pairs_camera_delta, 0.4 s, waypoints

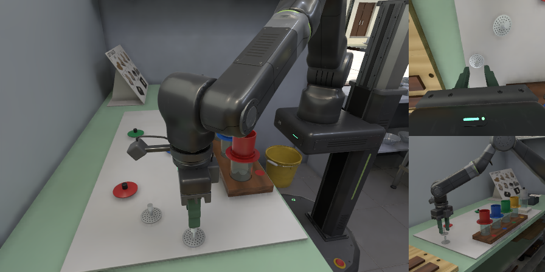R -22 146 431, -1 89 46, -17 -46 87, 34. Base. Camera 409, 1 -89 -46

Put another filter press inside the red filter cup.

position x=+1 y=+36 z=+18 rotation rx=+0.3 ry=-0.1 rz=-0.1 grip=-1 | base forward=+0 left=+0 turn_left=+0.0
